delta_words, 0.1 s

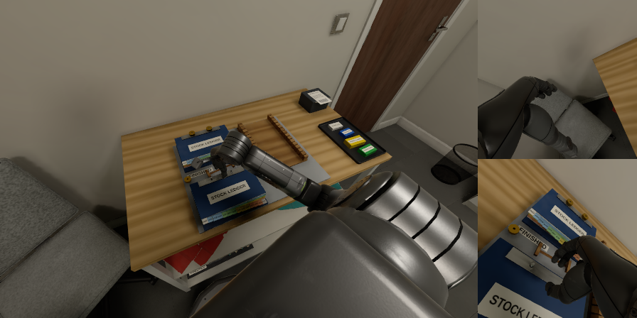R -64 565 417, 2 100 -5, -43 6 90, 35, tips 15 21 124, 24 72 125, 6 72 125, -10 40 64, -22 39 58. L -465 221 235, 0 100 0, 62 0 -79, 96, tips 15 12 123, 21 -106 124, 4 -106 125, -13 -107 122, -28 -104 102. Base. Head -38 50. Camera 662, 0 77 64, 100 0 0

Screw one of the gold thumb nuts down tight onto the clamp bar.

R left 1 up 7 away 9 tipnear 1 ccw 8 open 1t500500500i500500500m500500500r500500501l500500501 L right 0 B500500500
